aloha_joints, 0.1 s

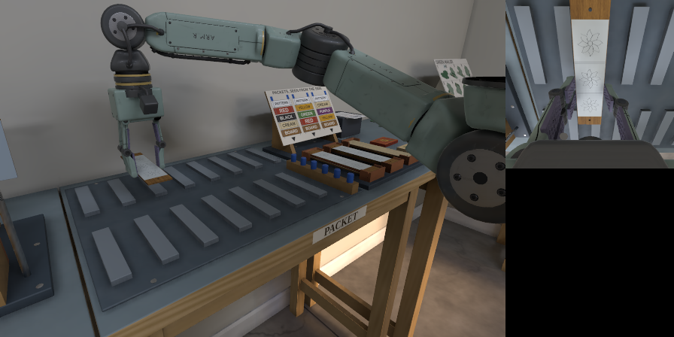R joints 11 112 -88 79 -69 95 -111, 718 294 67, 1 0 -100, 1 -100 0, 45. Torso joints 585. Base. Camera 151 440 260, 75 -55 -36, -59 -80 -1
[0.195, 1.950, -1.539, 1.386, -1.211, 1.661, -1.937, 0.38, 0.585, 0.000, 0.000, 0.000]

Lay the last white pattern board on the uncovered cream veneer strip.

[0.364, 1.973, -1.497, 1.556, -1.169, 1.645, -1.929, 0.33, 0.586, 0.000, 0.000, 0.000]
